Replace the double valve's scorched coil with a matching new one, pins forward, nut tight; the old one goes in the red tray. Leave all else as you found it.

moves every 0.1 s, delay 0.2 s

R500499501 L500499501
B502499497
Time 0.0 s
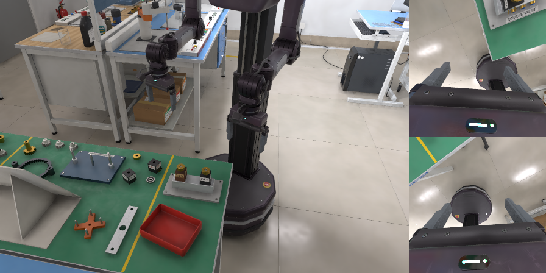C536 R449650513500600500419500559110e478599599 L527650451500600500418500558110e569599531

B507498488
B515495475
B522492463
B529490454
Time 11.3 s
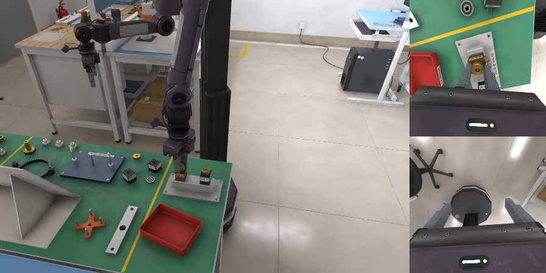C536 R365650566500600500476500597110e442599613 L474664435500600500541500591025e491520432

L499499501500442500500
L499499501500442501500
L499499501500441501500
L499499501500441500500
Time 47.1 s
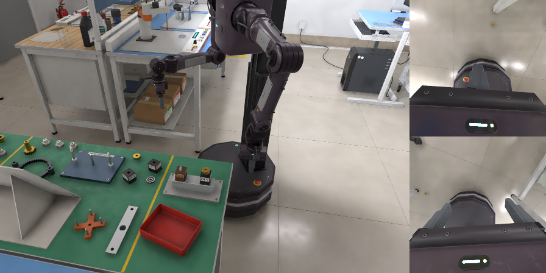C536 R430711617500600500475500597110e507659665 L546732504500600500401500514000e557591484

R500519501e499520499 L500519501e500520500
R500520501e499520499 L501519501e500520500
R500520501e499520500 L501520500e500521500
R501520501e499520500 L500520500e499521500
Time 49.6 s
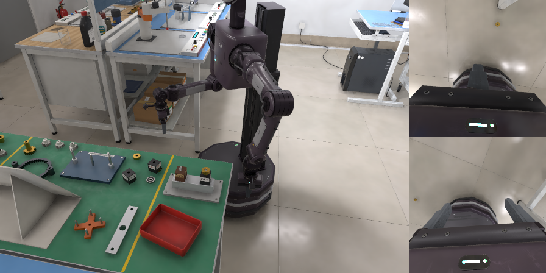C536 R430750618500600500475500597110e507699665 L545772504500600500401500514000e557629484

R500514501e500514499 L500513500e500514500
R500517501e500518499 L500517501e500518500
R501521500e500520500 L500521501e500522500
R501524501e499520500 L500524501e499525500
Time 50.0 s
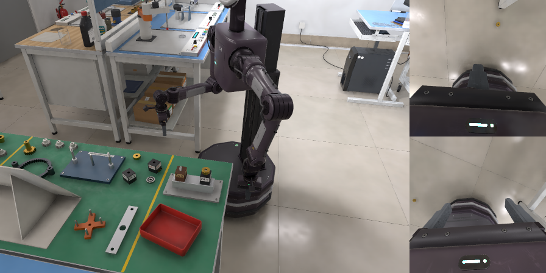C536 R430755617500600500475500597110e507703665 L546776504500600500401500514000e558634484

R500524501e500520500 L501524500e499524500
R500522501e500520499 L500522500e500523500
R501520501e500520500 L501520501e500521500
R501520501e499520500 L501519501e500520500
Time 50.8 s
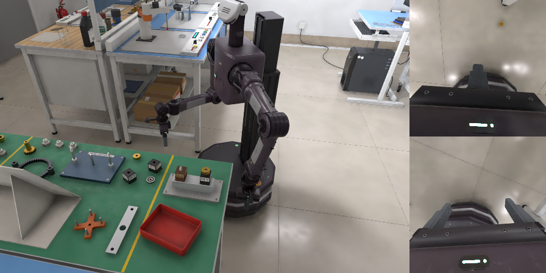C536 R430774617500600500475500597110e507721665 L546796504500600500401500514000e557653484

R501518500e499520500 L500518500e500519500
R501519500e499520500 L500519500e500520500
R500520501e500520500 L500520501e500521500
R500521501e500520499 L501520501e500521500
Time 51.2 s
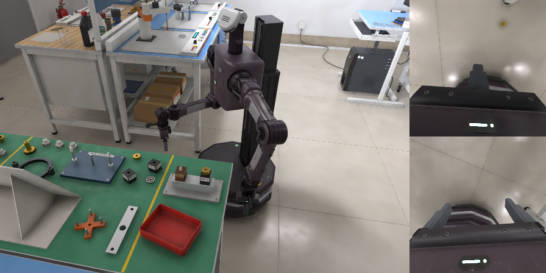C536 R430783617500600500475500597110e507730665 L546804504500600500401500514000e557662484

R501520500e500520500 L501519500e500520500
R500518500e499520500 L500518500e500519500
R500519501e499520500 L500519500e500520500
R500519501e500520500 L500519500e500520500
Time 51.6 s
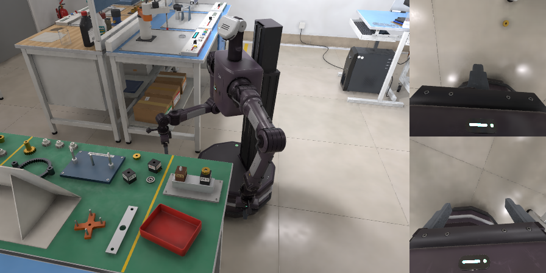C536 R430792617500600500475500597110e507739665 L546814504500600500401500514000e557671484

R501520501e500520500 L500519501e500521500
R500520500e499520500 L500520501e500521500
R500520500e499520500 L500520500e500521500
R500519500e500520500 L500519500e500520500
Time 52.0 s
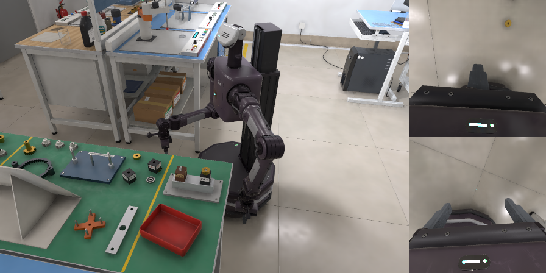C536 R430801618500600500475500597110e507748665 L546822504500600500401500514000e557680484

R501519501e500520500 L501519500e500520500
R501520501e500520500 L500519500e500520500
R500519500e499520500 L500519500e500520500
R500519500e499520500 L501519501e500520500
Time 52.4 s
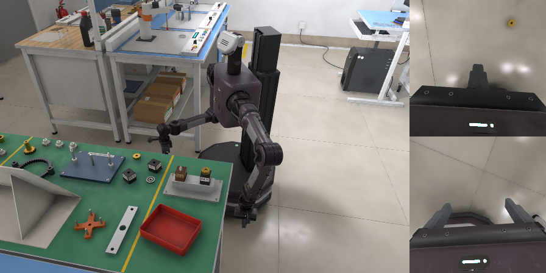C536 R430810618500600500475500597110e507757665 L546832504500600500401500514000e557689484

R500519500e500520500 L500519501e500520500
R500519501e500520500 L500518500e500520500
R500516500e499520500 L500516500e500517500
R500512500e499519500 L500512500e500513500
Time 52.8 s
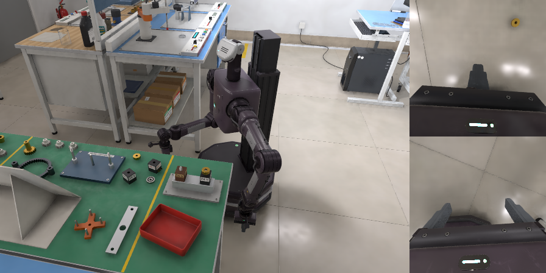C536 R430819617500600500475500597110e507766665 L546841504500600500401500514000e557698484

R500508500e499512500 L500507500
Re500505500 L500503500
hold
hold
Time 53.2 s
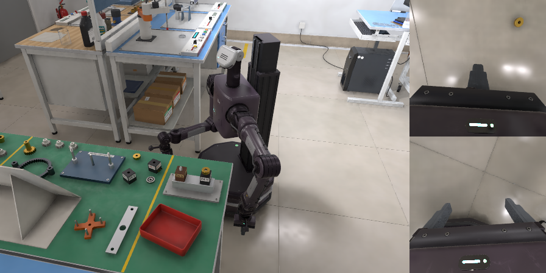C536 R430825617500600500475500597110e507774665 L546846504500600500401500514000e558704484

L499501500500500500540
L493504496500500500540
L485507492500500500540
L477511487500501500540
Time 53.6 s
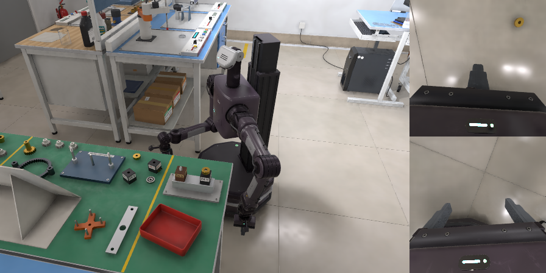C536 R430825617500600500475500597110e507774665 L545847504500600500401500514000e557704484

L469516483500501500531
L465519481
L464520480
L466522480
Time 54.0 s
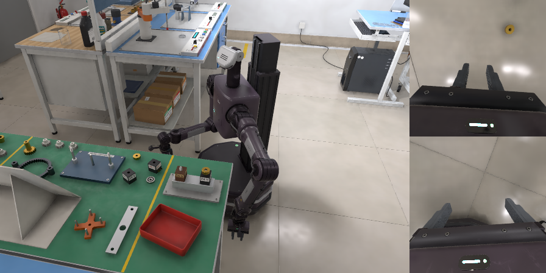C536 R430825617500600500475500597110e507774665 L534853498500600500401500515045e555713485

L467524482499501500500
L470526484
L475526486e479530510
L484522491
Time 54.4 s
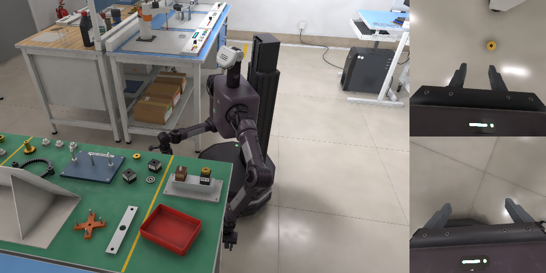C536 R430825617500600500475500597110e507774665 L520862490500600500401500515045e550723487

L492516496
L498509499
hold
hold
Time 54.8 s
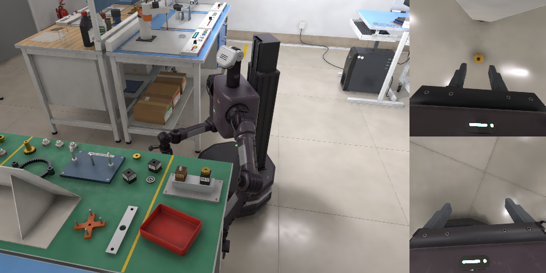C536 R430825617500600500475500597110e507774665 L512872486500600500401500516045e543734491

L501499500
hold
hold
R500500501 L500499499
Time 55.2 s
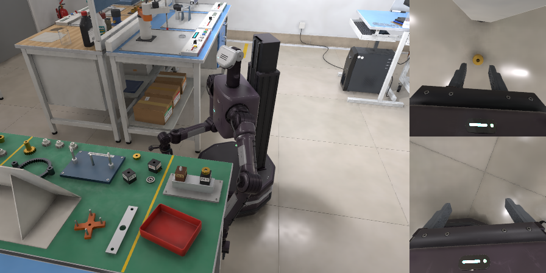C536 R430825617500600500475500597110e507774665 L512873485500600500401500516045e543735491

hold
hold
hold
L500506499500500500494
L499513498
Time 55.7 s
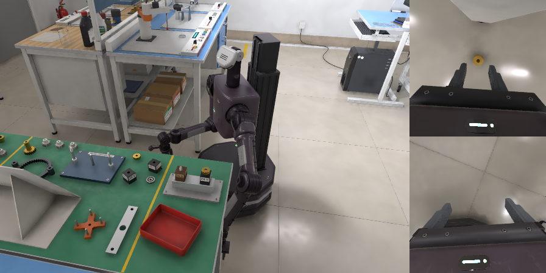C536 R430825618500600500475500597110e507774665 L512873485500600500401500516045e543735491

L499518498
L500520498
L500517499
L500511500
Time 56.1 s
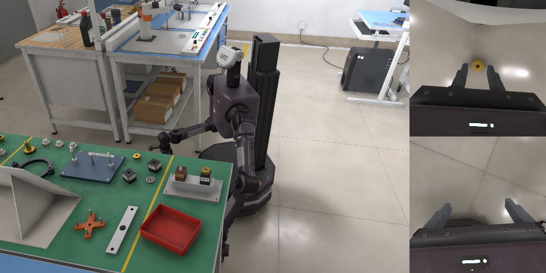C536 R430825618500600500475500597110e507774665 L512881484500600500401500516039e539742495

L500505500
hold
hold
L501498500500501500462
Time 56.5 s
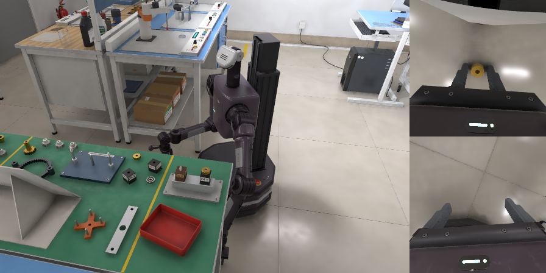C536 R430825618500600500475500597110e507774665 L512884484500600500401500516039e538745498

hold
L500499500
hold
hold
hold
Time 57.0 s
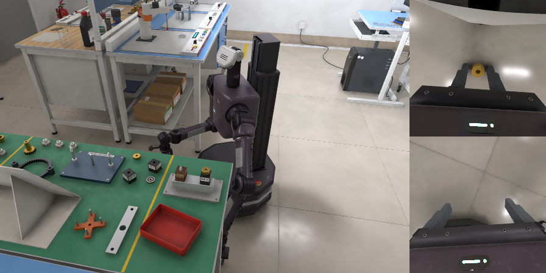C536 R430825618500600500475500597110e507774665 L512884484500600500401500517032e538745498

L500497500
L501488500
L503476501
L509463505
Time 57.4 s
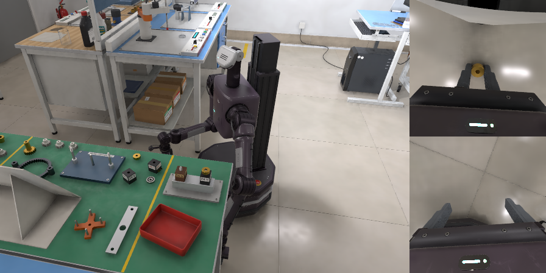C536 R430825618500600500475500597110e507774665 L512884484500600500401500517025e538745497

L515455510500499500500
L522453513
L525455515
L528456517
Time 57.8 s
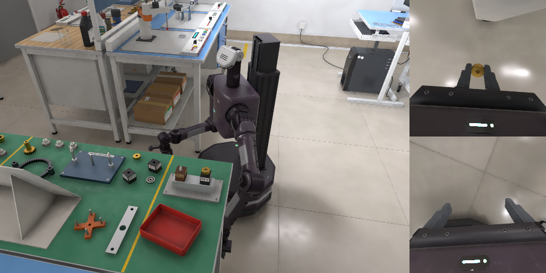C536 R430825618500600500475500597110e507774665 L516869486500600499401500516025e547730489

L530457518
L531458518
L531459519500499500500
L531460519
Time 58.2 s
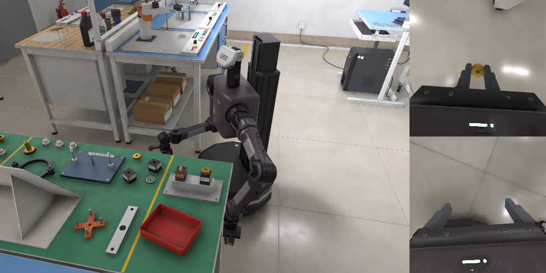C536 R430825618500600500475500597110e507774665 L530847495500600499401500516025e556704484

L530463517e509461505
L523471514e506469505
L515480510e503479504
L509490505
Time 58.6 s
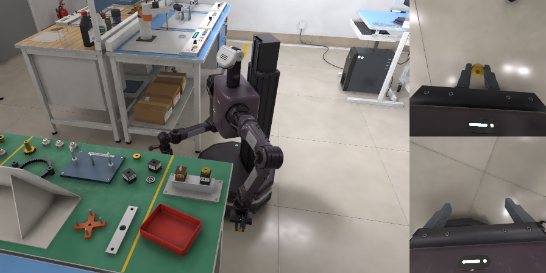C536 R430825618500600500475500597110e507774665 L542832502501600499401501515025e559690485

hold
hold
hold
L500499500
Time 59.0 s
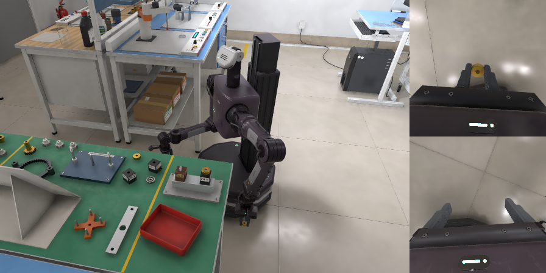C536 R430825618500600500475500597110e507774665 L546827504500600500401500515025e560684486

R501498500 L500497500
R501495500e499495500 L500494500e500495500
R500492500e499491500 L500491500e500492500
R500489500e499488500 L500489500e500490500
R500486500e500486500 L500486500e500487500
